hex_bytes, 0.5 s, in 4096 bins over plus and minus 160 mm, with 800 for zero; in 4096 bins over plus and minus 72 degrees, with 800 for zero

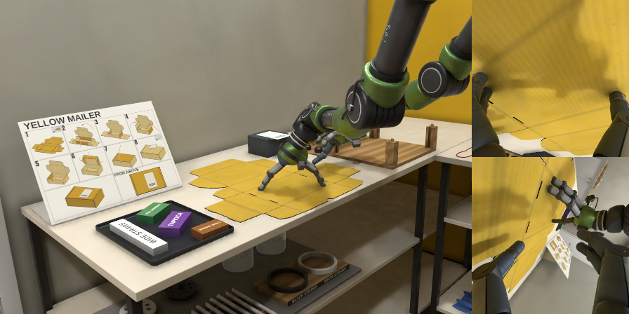R 254 429 1500, -71 35 -61, 9 -82 -56, 82, tips 0 -50 146, 12 49 147, -12 49 147. L 151 503 1366, -1 98 19, -99 2 -13, 126, tips 0 97 131, 12 -94 134, -12 -93 134. Base. Camera 1306, -1 28 96, 100 5 0

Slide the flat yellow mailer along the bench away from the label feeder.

8038057FF8008008005A5800800800800800800800800800B2A5CF77080080680E00080080D7F880080080080080B80C800800800
